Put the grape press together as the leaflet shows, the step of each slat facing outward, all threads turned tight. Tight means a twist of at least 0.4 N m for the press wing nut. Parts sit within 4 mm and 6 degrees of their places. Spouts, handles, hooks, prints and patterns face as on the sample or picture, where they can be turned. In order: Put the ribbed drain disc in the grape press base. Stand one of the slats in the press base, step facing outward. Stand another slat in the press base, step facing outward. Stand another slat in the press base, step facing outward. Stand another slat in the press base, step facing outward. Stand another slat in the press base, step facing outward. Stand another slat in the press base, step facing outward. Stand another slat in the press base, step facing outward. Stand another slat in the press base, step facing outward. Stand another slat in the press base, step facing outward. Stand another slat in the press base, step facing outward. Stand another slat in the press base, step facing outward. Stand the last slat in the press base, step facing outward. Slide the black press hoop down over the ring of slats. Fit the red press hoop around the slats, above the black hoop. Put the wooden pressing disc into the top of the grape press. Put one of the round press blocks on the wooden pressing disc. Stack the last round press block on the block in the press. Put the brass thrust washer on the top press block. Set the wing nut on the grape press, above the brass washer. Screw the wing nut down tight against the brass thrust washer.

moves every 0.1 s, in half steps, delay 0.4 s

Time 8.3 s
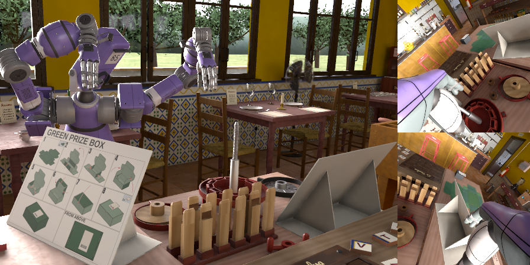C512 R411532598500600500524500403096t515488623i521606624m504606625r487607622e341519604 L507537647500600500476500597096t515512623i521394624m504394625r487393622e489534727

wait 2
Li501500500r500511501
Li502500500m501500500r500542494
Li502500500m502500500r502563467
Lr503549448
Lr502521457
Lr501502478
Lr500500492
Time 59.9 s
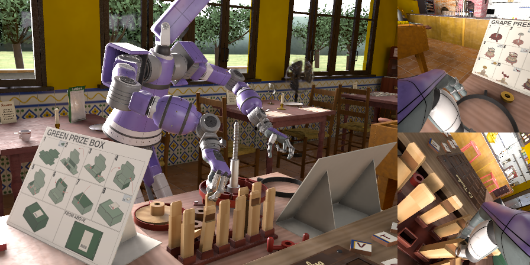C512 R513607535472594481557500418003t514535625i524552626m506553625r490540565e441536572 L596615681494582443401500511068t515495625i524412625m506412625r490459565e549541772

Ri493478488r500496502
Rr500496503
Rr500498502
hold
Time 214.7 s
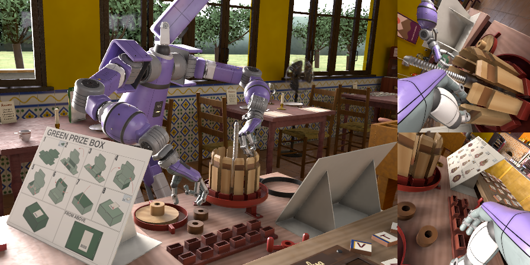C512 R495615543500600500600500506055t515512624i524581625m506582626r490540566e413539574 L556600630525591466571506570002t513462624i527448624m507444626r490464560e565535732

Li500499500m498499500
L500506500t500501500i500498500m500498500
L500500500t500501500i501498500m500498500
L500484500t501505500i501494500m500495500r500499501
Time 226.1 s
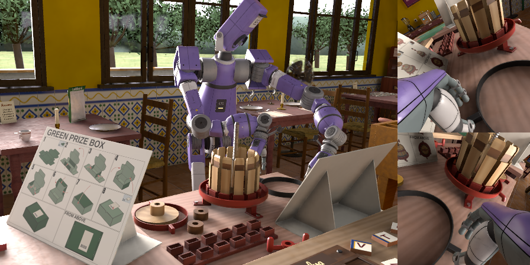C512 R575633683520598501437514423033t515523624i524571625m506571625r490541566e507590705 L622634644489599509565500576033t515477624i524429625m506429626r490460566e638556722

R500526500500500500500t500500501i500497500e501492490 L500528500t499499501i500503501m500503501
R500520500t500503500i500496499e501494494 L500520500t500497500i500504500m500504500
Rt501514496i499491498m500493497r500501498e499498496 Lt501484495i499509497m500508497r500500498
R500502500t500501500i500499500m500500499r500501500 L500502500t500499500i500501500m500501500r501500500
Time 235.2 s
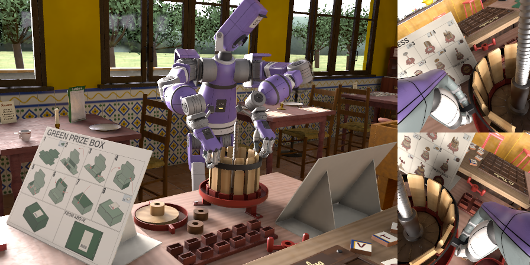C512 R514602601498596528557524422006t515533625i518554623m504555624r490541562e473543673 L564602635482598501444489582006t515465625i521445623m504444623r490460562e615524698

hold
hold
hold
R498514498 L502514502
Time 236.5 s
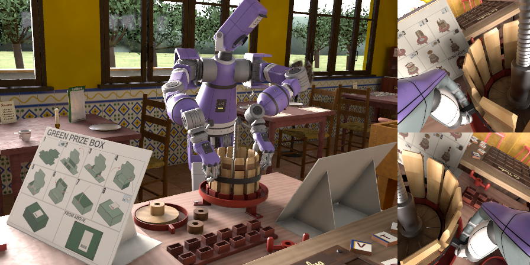C512 R514616601498596528557524421006t515533625i518554623m504555624r490541562e478550674 L564616635482598501444489582006t515465625i521445623m504444623r490460562e612533697

R500510498 L502512502
hold
hold
R498502500
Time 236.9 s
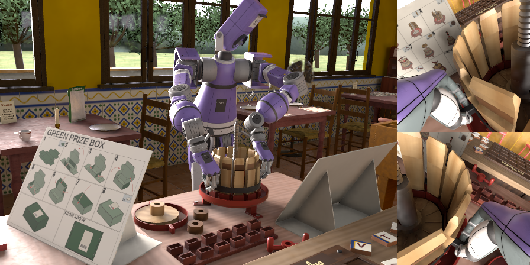C512 R514624601498596528557524421006t515533625i518554623m504555624r490541562e485552674 L564624635482598501444489582006t515465625i521445623m504444623r490460562e610538697

hold
hold
Rt503517495i501489495m501492496 L504502501t502484495i499509496m501508496
R498500498t501506499i500496499m500497499 L504500501t501495499i500503499m500503499
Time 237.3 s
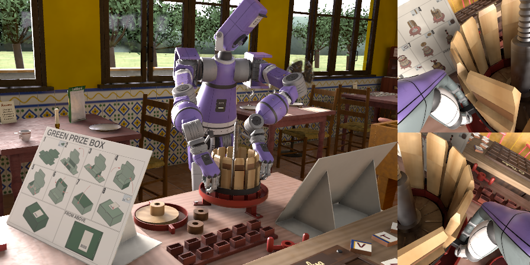C512 R514625601498596528557524421006t515533625i518554623m504555623r490541562e488552674 L564625635482598501444489582006t515465625i521445623m504444622r490460562e610539697

Rt500499500i500501500m500501500 L504500501t500501500i500499500m500499500
R498498498t500499500i500501500 L504500501t500501500i500499500
R498498498t500499500i500502500m500502500 L505498503t500501500i500498500m500498500
R495496497t500499499i499502500m499503500 L505496503t499502500i500498500m499498500
R491486493t500494499i500507500m500506500r500500501 L509488507t499506499i500494500m499494500r500500501
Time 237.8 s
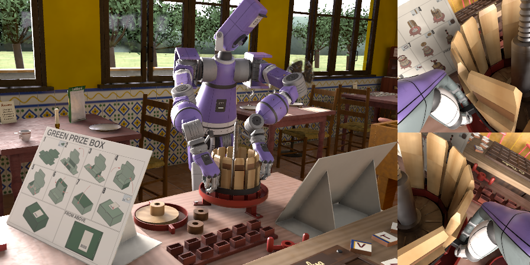C512 R514625601498596528557524421007t515532626i518554623m504555624r490541562e488552674 L564625635482598501444489582007t515466625i521444623m504444623r490460562e610539697

R486476490t500490499i502515502m501513501r500500502 L516478510t500511499i501487501m501487501r500500502
R481472497500498498500t500492499m502511501r500499503 L524476513500502500500t500508499i501488502m502489502r500500503
R479472507499498496500t500496499i503508501m502507501 L528478512500504500500i501494502m502494502
R476474514i503501501m501503501r500500502 L528480512500506500500i501498501
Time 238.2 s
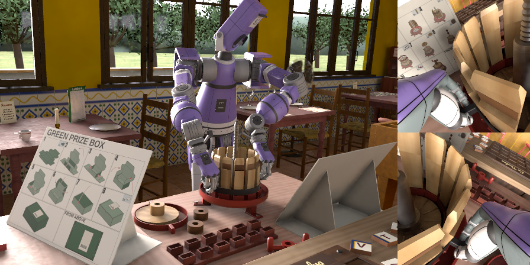C512 R513625600497596528557525421012t515530626i518557623m504557624r490541562e488552674 L565625636483598501444489582012t515468625i522442623m504442623r490460562e611538697

R478472515499498496500t500501500i503500500 L528478514500506500500m501499500r500500501e533476515
R479472523499498494500m501501500 L536480513500510500500m501499500e535474519
R476472544501496492500 L555486514502518500500e549478531
R473472565501494490500 L569488516502526500500e561480544
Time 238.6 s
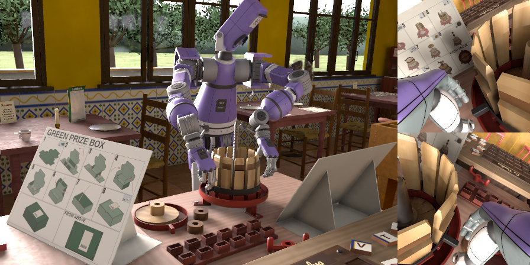C512 R510619600498596528558523422034t515522624i520571625m505570625r490540565e480550674 L570620638483598501445489583033t515478624i523429625m505430625r490460565e617535700

R476470582500494488500 L582490520502532502500e566480553
R482462596498492486500 L592490521500538502500
R495460602498492484500 L600490522500540500500e567492569
R514460597500492484500 L598488522500538500500e561504572
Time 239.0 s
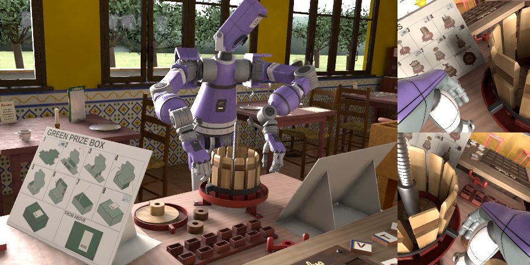C512 R505613605501596527560521422034t515522624i523571625m506571625r490541566e462550678 L578616641483599503452489587034t515478624i523429626m506429625r490460566e626530704

R534460592502490484500 L602488522502540500500e553504571
R552462583500490484500 L598490520502540500500e536498555
R563462576500492484500 L600490520500540500500e530502550
R565470569500492486500 L596490520500538500500e528522551
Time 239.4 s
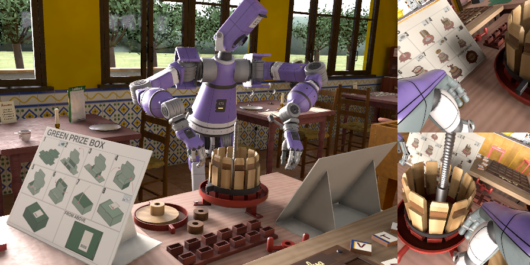C512 R502605625509596525565513425034t515522624i523571625m507571625r490541566e439549691 L597614646484598508477488597034t514478624i523429626m506429625r490460566e640527717

R557474556501494490500 L596490522502540500500
R540480539501496492500 L596492524502540500500
R523486521 L594488521500540500500
L592490521502540498500
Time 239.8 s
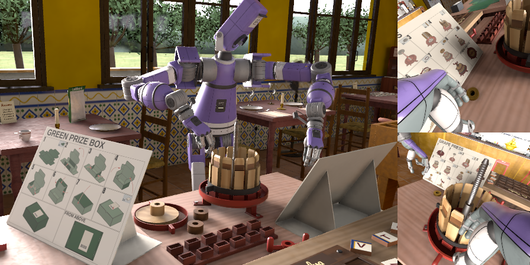C512 R512597643518595525571505430034t515522624i523571625m507571625r490541566e431547698 L619611650487598513506488599034t514478624i523429626m506429625r490460566e650527731

L575492517502532498500
L550496511500522500500
L529498508500514500500
L512498502
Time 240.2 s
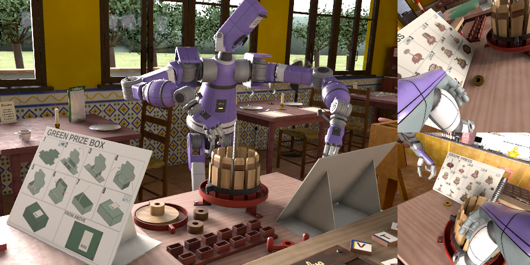C512 R521592652523594525573500432034t515522624i523571625m507571625r490541566e430547698 L641609655491598517534487593035t514478624i523429626m506429625r490460566e653534738

L502500500
hold
hold
B501499499
